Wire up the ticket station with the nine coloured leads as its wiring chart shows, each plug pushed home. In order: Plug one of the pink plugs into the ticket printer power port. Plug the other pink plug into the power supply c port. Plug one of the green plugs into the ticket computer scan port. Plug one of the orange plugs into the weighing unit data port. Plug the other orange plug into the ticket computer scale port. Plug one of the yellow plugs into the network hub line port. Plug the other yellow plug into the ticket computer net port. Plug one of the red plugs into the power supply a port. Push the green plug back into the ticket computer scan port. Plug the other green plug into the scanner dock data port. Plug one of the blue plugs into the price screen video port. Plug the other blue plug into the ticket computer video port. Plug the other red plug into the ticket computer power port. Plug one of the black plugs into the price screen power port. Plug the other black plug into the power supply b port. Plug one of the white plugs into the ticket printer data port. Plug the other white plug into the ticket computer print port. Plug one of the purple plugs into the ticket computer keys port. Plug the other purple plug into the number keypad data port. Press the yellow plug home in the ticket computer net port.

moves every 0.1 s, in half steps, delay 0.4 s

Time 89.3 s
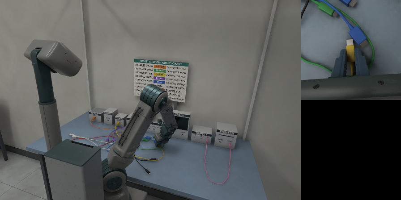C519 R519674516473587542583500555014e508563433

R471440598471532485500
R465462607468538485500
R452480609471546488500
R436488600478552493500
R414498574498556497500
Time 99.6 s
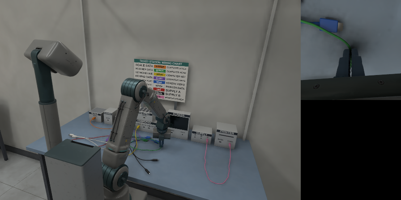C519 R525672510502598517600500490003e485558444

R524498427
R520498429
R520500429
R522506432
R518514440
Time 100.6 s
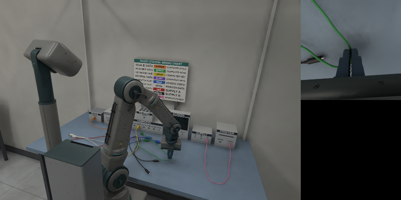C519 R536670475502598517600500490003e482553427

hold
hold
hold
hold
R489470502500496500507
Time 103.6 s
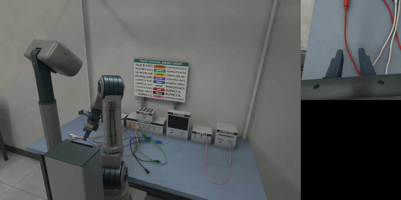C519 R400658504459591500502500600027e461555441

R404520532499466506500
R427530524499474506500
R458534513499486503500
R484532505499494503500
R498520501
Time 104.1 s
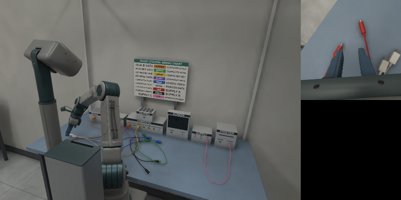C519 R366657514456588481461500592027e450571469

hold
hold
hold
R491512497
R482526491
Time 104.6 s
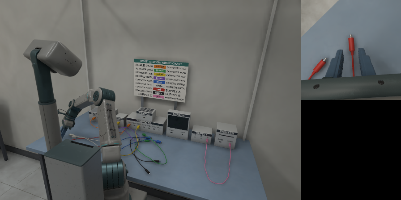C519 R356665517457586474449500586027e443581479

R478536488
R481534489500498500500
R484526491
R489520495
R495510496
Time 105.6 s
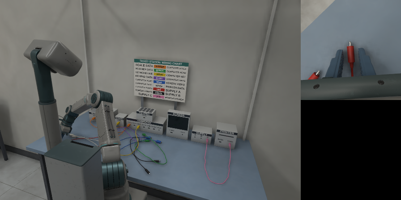C519 R351674515457586474449500586027e439585482

hold
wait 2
R502466499502504499500
R504430499502508499500
R513392501502522499500
R518376502499536498500
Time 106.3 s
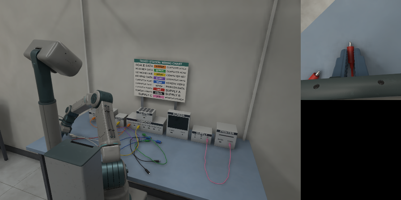C519 R350674514457586474449500586012e439585482

R526364502501546497500
R530364502501552497500
R533366502501558497500
R533366502501560497500
R533366502501560497500
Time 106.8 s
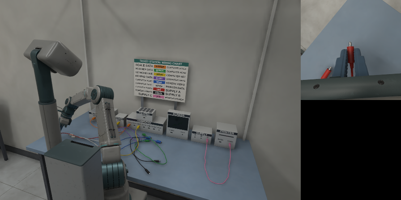C519 R353654515454587481462500593012e443574472

R535366503499560496500
R537366502499562496500
R537366502498562497500
R537366502499562498500
R539368501499560498500
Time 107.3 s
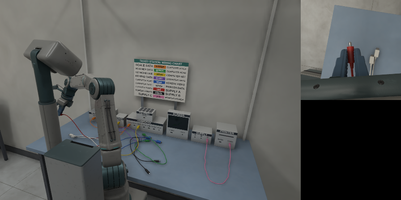C519 R361619515453588506513500599012e449559448

R543368500498560497500
R553372501498562497500
R570384501498562497500
R589394501499558498500
R608412503499554498500
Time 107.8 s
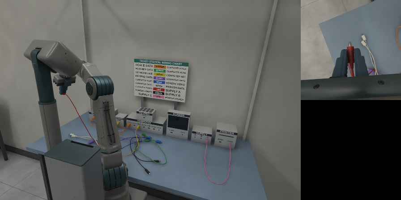C519 R371584515465589528563500578012e450555437

R620430504499550498500
R632448504499544498500
R639462504499538498500
R643476506497532499500
R642484504499530498500
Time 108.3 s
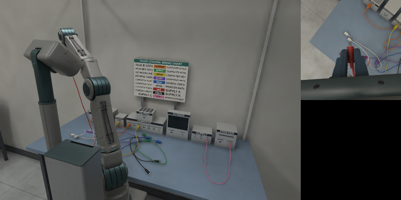C519 R391555515484590540594501535012e446556440

R644486503499530498500
R643486502499528498500
R642486504500528500500
R642486504500528500500
R643486502502528499500
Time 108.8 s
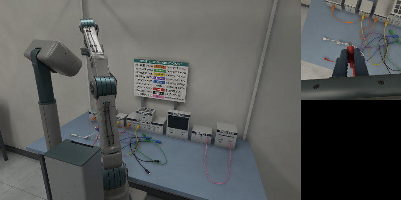C519 R427545516499591542600500502012e455554435

R641488500503528498500
R641486493507530496500
R643482487508530494500
R642482483511528495500
R642484478514526493500
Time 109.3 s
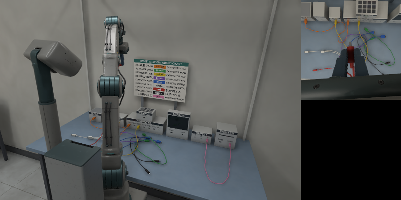C519 R464542517509591541597501477012e463553433

R640484469517526489500
R638482466520526487500
R638480462522526483500
R638480454524526479500
R636478448526526478500
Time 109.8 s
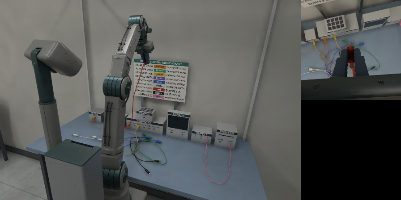C519 R501538514523586545588501453012e469553432

R634478449525526476500
R634480449524524475500
R634480449522524476500
R634478445521524474500
R635478447520526472500
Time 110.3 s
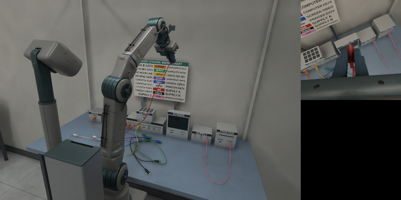C519 R537533503546571553575500434012e471551421

R635478447519524471500
R631482447519524471500
R612510459514518478500
R584544475507508488500
R540588500497494502500
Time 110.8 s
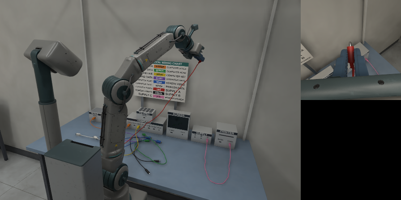C519 R572527490571548551559500419012e472551418

R502624518491484516500
R480640528487480520500
R477644530484478523500
R479644530484478523500
R479642526484478523500
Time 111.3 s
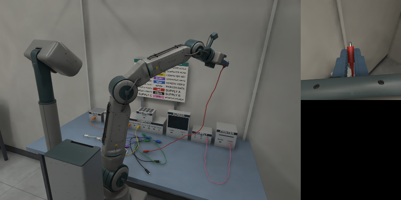C519 R597535481582534547550500413012e476552421

R479640526481478522500
R481640525480476520500
R479642526480476520500
R478642524482478519500
R481640525481478518500e532512548
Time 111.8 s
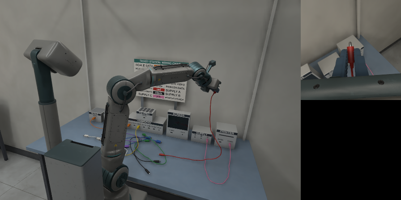C519 R592571488564554555566500424012e476551420

R480638528479478516500
R479636533480478513500
R478634536481478510500
R480630547484476508500
R481624558486476507500
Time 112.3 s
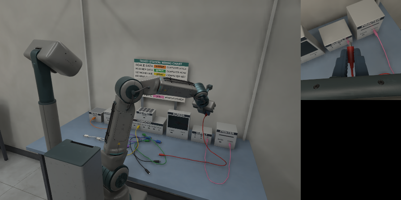C519 R587608495541573555580500440012e483554428

R485614560489480505500
R489602560493482504500
R495586554497486502500
R501568545498492501500
R504546531
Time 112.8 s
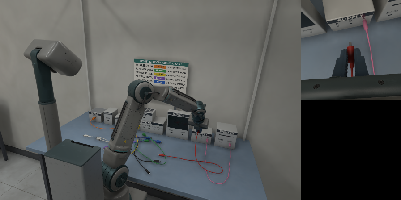C519 R582643507523584549591500458012e494561443

R505530523
R505516511499500498500
hold
hold
hold
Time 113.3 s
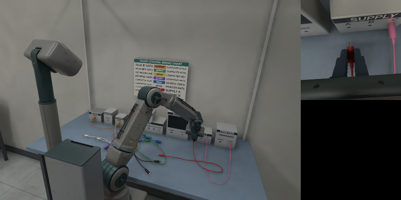C519 R581664519516587547594500467012e504570455

R503498508498500501500
R504496517497500502500
R506496520497500502500
R506496520497500502500
R506498520
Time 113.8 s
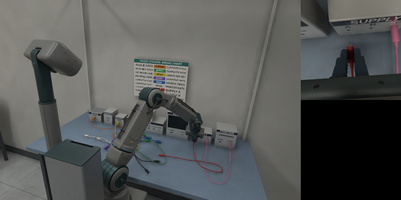C519 R581666521517587547594500467012e505571456

R507500522
R509500521
R508498523
hold
R506498516
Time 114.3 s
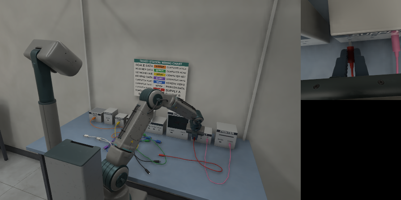C519 R583665526515588544594500467012e506574460

hold
hold
hold
R505498511
hold
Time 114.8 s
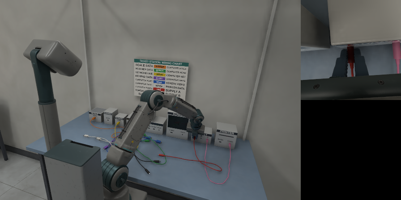C519 R584666528514589543594501467012e507576462

hold
hold
hold
R502498503
R499498496
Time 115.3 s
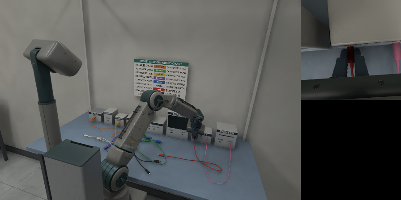C519 R584666528514589543595501467012e507576463

hold
hold
R498498497
hold
R498498497500498500510
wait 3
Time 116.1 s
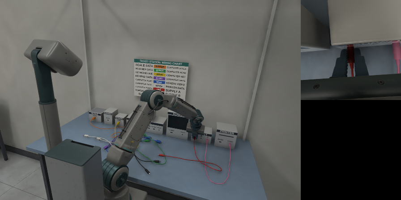C519 R584666528515588545594500467012e507575462

R497492495
R488468486500498500500e479482490
R465450483500490500500
R423452496500474500500
R392468514500460500510
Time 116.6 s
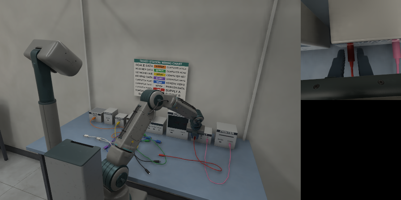C519 R583665528515588545595500468022e507575461

R373486529500454500500
R370496536503452501500
R370500536503450501500
R372502535501450502500
R370502536501450502500
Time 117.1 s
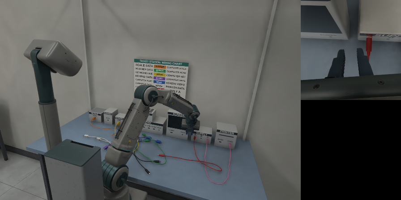C519 R569656527508588547599500484029e499567455

R370502536501450502500
R372500535501450502500e473496510
R376502534501452502500
R386506530501456502500
R405516522501464502500
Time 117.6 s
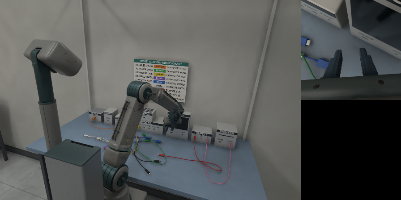C519 R535656536487587547596500528032e491563451

R429528516501472502500
R454536511500482500500
R480536506498492501500
R494526502
R500514500
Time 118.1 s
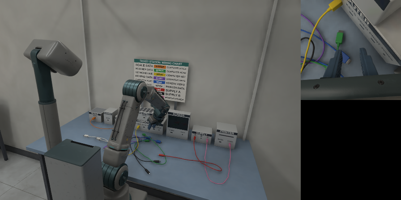C519 R505657543469587539577500563032e486563454

hold
hold
R500502500496508493500
R496506501491516489500
R491508501487520487500
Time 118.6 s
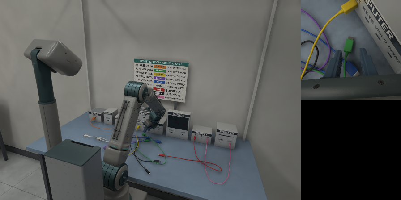C519 R499665545465587535572500570032e487565459

R496508501484520487500
R496508501482520488500
R491510501482520488500
R491516504483520489500
R490520507484518491500
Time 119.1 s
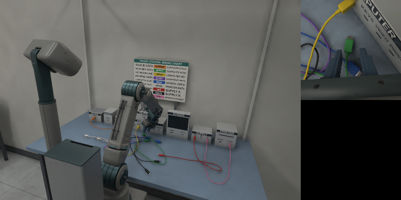C519 R498666545473591533578500563032e483564459

R489524509488512493500
R492522513493506497500
R496516508
R499508503
hold
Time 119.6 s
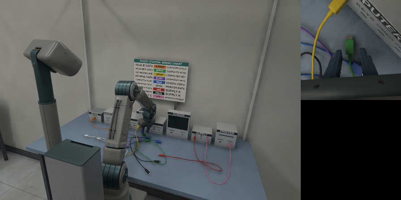C519 R496670546488597522588500548032e475566464

hold
R500500500499500498469
hold
hold
hold
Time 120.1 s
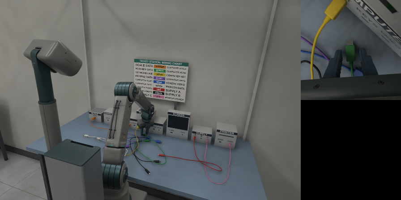C519 R494673547489597520589500546032e473568467

hold
hold
R502466499501502502500
R502432496503506501500
R504396488503514501500
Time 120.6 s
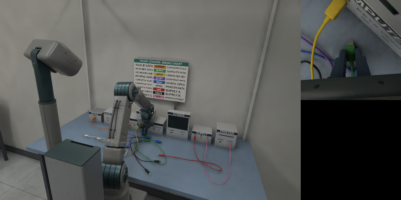C519 R494673547490598519589500546016e473568468

R505380482504522502500
R511368476504528502500
R512366471506530501500
R512368471506532501500
R512368471507534503500
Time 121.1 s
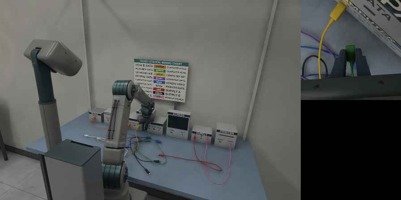C519 R495661546491597521591500541016e472564461

R513368470506536501500
R514370467507536500500
R514370467507536500500
R515370468507536500500
R515368468506536498500
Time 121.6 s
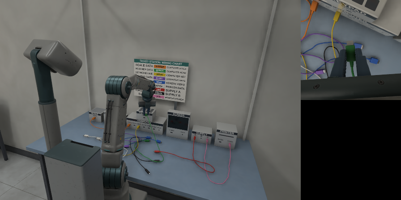C519 R498626539496596529599500514016e469555442

R515370468506536498500
R522372464506536498500
R530376458506538498500
R542382448505538497500
R556390439505538497500
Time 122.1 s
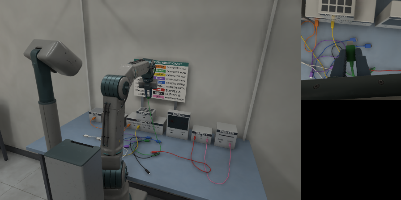C519 R502592530507594534598500481016e468552429

R571406434503538498500
R584420428503536498500
R592438422501534497500
R599452418501532497500
R606466418501528497500
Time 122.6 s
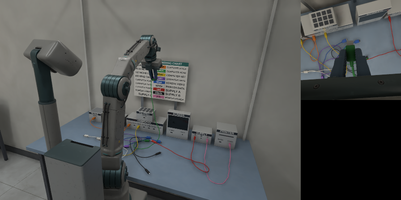C519 R511560518520591535586500450016e469552428

R610474415501526497500
R612478416504526495500
R611480417506526491500
R612478416507526486500
R612476416511524481500
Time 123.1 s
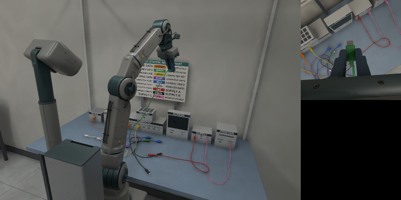C519 R535544497531590529568500426016e476553434

R615476417512524475500e521502484
R615474417515524468500
R616470418517522460500
R617468415518522455500
R616468414516522448500
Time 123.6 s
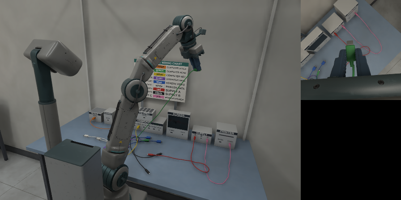C519 R564538476545585526549500413016e487555434

R615468417516522444500
R614466415515522442500
R611466417513520443500
R600478429510516446500
R573498447508512454500
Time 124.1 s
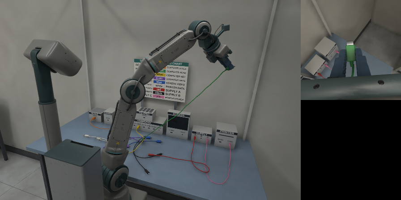C519 R595531454576560525531500405016e485554426

R511534495503500479500
R452570546499488503500
R418590576497480517500
R415596578495478522500
R418596576494478523500
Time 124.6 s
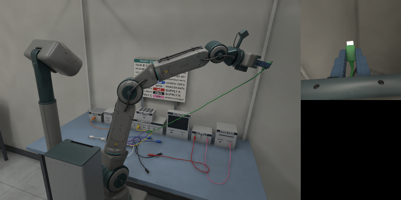C519 R621525435597517515515500401016e484553422

R414594576493480522500
R413592575493480522500
R414592574493480522500
R416592572492478520500
R414592574492478520500
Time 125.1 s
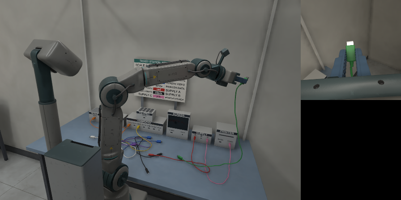C519 R604547450592527529530500405016e468551407

R414592574492478520500
R416592572489480519500
R415590571488480518500
R415590571488478518500
R414590569488478518500
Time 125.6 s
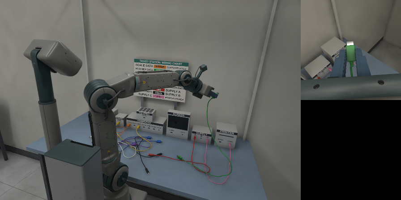C519 R581571469579545542547500411016e460551399

R415592571488480518500
R414590569487480516500
R415590568487480516500
R415590568486478514500
R414588569486478514500
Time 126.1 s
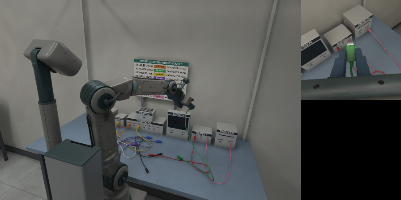C519 R559594488562561549562500422016e460552398

R411584569487480513500
R408580568488482511500
R405574570489482509500
R403568571490482507500
R399560572492482506500
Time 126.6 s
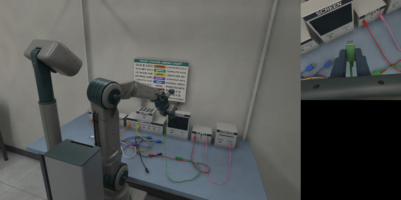C519 R537618506544574550576499434016e464551406

R397556573493482504500
R397554573495484503500
R395554574497484502500
R395552574497484502500
R397552573495484503500
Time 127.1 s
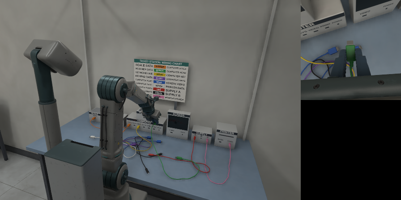C519 R512637524531582549585499447016e468551421

R408552571497486502500
R420554567497488502500e478528579
R443552559498490501500
R465546549498494501500
R487528528501496502500
